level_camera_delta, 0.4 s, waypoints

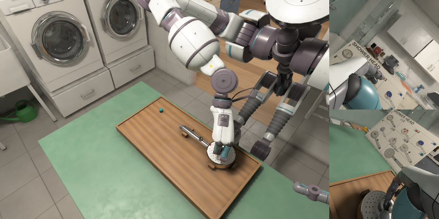R 173 624 391, -1 100 -4, -23 -4 -97, 13, tips 25 35 132, 26 82 134, 9 55 79. L 252 424 103, -94 19 27, 28 7 96, 119, tips 21 13 152, 30 -130 154, 6 -130 154. Camera 701, -3 71 70, 100 5 0

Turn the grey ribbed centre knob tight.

R498501501499591501487t500507498i501494498m500499501 L499500499t500500500
